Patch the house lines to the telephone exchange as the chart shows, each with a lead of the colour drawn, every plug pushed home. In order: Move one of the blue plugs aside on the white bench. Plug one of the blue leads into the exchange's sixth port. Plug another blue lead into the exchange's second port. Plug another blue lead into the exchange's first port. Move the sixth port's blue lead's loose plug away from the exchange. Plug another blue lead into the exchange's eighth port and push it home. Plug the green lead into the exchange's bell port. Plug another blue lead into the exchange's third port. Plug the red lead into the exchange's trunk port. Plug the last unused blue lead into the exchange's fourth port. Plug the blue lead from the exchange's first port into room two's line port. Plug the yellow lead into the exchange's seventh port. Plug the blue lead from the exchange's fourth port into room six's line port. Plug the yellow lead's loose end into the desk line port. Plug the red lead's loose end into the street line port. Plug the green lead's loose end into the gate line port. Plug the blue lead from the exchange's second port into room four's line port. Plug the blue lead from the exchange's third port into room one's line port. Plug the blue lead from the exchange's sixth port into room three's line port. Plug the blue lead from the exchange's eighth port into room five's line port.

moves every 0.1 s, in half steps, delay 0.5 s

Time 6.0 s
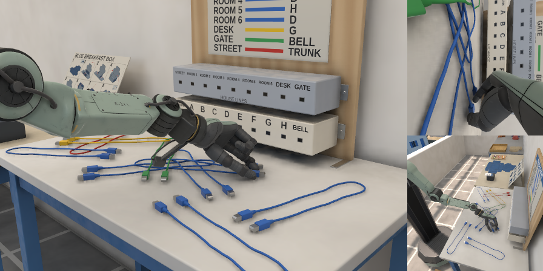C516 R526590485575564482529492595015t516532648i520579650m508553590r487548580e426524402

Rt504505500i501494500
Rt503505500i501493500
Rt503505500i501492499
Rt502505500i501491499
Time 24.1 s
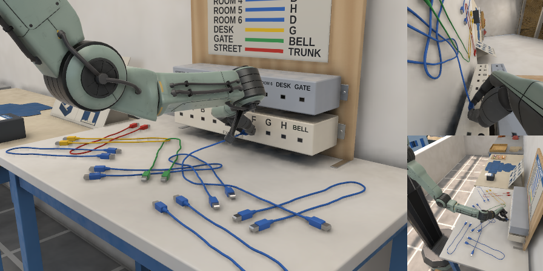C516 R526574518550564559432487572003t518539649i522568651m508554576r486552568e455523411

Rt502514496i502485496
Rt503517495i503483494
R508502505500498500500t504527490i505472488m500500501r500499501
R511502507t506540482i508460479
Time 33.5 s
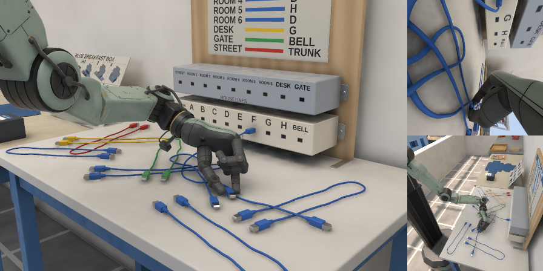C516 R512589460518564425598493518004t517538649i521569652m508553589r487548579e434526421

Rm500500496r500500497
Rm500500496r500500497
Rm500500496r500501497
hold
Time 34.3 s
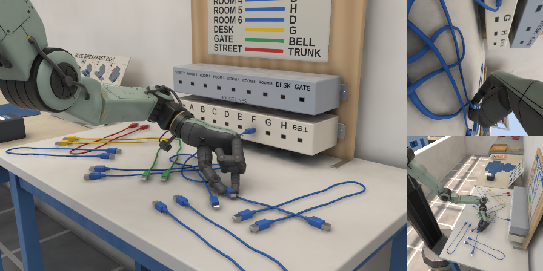C516 R512589460519564425598492518002t517540648i522568652m508553581r487549572e434526421

R499444506500496502500t503509498i501486496m500501498r499502499
R495446512500492504500t503511497i502485495
R492446521502486504500t503514496i503483494
R486436535503476508500t503518495i503482494
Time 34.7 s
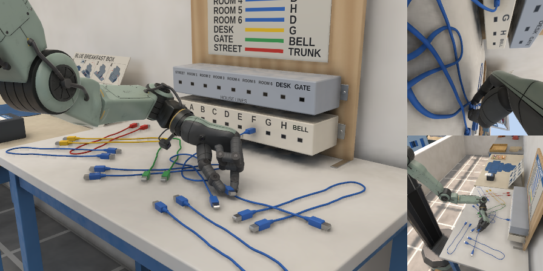C516 R511586460518564426598493518002t517539649i523567651m508553577r487550569e434527419

R481426548505468513500t503522495i503483494
R478416560504458517500t503523494i503482493
R475412568504452519500
R472414574502448516500
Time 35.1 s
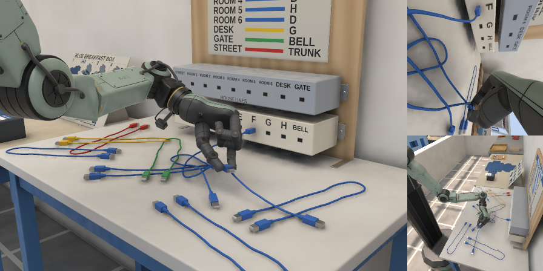C516 R511573463522565428597495525004t518535649i522563650m508554575r486552567e432529417

R472420580502444516500
R469430585507440515500
R466440591509438513500
R464456595511434511500
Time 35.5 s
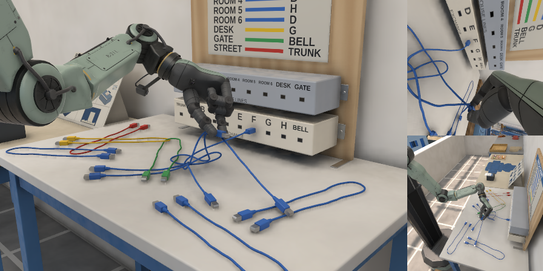C516 R506556476535571439585505553004t517536649i522564651m508554575r486552567e429530415

R464470599513432507500
R465486601516432504500
R467502601516432502500
R470522599518434500500
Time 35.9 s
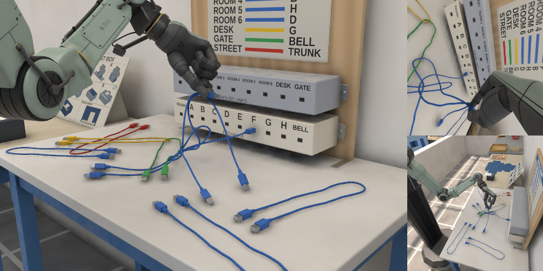C516 R500542493549576457557510582003t517536649i522564651m508554575r486552567e429528418

R472540598520438498500
R475560590521444494500
R479572582521448494500
R485576569521456494500
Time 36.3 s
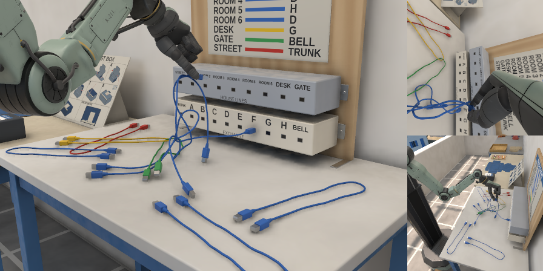C516 R492536516559580492508503600003t517536649i522564651m508554575r486552567e430527420

R492572557519464496500
R500570538512474497500
R512566521508482499500
R519564506506490501500
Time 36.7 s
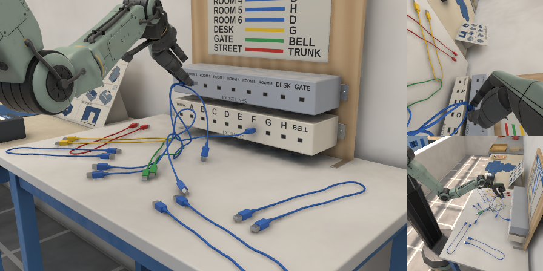C516 R485547541556576533459490591003t517536649i522564651m508554575r486552568e433526421

R525562495
R525556491
R521544492
R511528495t504519495i503482494
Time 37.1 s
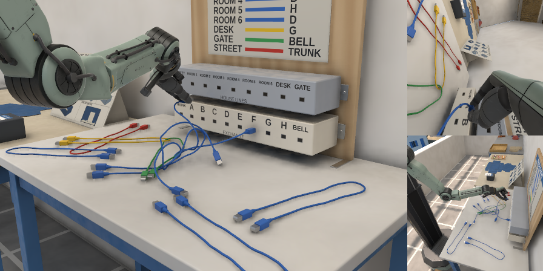C516 R484561551550570551441484579003t516536649i522564651m508554575r486552568e437524423

R504512496t504515497i502487496
Rt504512497i502489496m500500501
hold
Rt503512497r500499500
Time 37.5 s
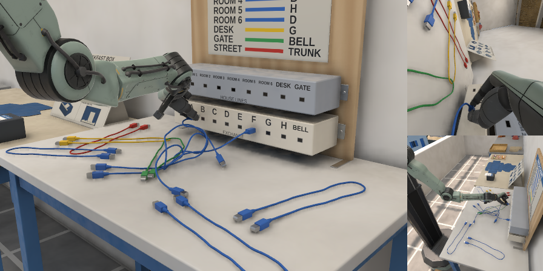C516 R489572550549569553440482578003t516536649i522564651m508554575r486552568e440522424

hold
hold
hold
hold
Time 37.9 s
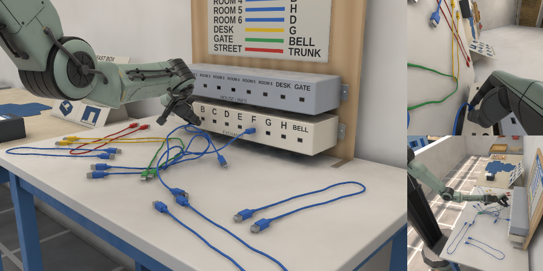C516 R490574550549570553440482578004t517537649i523565651m508554576r486552568e441522425

R498500500500502500500
R498498504500508500500
R495494508500512500500
R497494508500508500500
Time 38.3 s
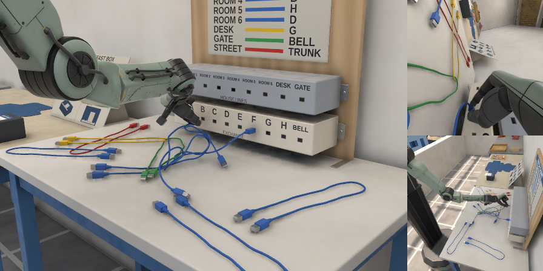C516 R490574550549570553440483578004t517537649i523565651m508554576r486551568e441522425

R503498506
R507500507
R507500507
R507500507
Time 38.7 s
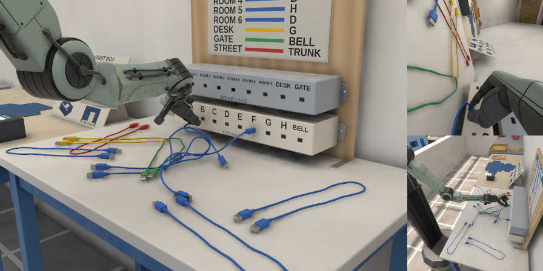C516 R490574551551570550444482581004t517537649i523565651m508554576r486551568e439522425

R507500507
R507498507
R507500507
R506500505t501512497i501487496
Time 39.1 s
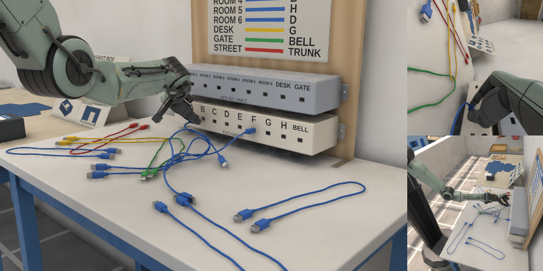C516 R490574552552570550445483582004t517537649i523565651m508554576r486551568e440521426

Rt501514496i502485495
Rt501515496i502483494
Rt502517496i503482494
Rt502520495i503482493
